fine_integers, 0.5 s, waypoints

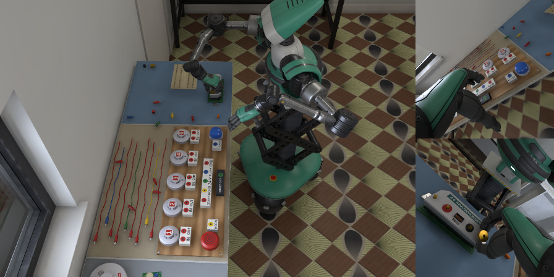R 412 -51 68, 0 -1 -100, -100 9 0, 29, tips 15 25 124, 24 69 125, 7 69 125, -10 41 66, -21 39 60. L 359 376 245, 0 0 -100, -97 26 0, 96, tips 15 12 123, 21 -106 124, 4 -106 125, -13 -107 122, -28 -104 102. Base. Camera 708 1504 1563, -10 -63 -77, -98 20 -4
41183,-5141,6806,21120,-23183,100,2949,1549,2478,12430,2382,6929,12510,653,6925,12543,-972,4064,6558,-2140,3924,5967,35879,37561,24488,-19145,24884,5,9600,1510,1200,12309,2107,-10567,12423,400,-10621,12530,-1252,-10688,12155,-2811,-10441,10220,0,0,0

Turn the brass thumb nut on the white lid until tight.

41208,-5127,6744,19371,-24696,216,559,1616,4089,12039,2322,6196,12378,580,5933,12237,-972,4064,6308,-2090,3924,5717,35880,37535,24500,-19141,24882,6,9600,1510,1198,12309,2107,-10567,12423,400,-10621,12529,-1251,-10688,12155,-2811,-10441,10220,6,0,0
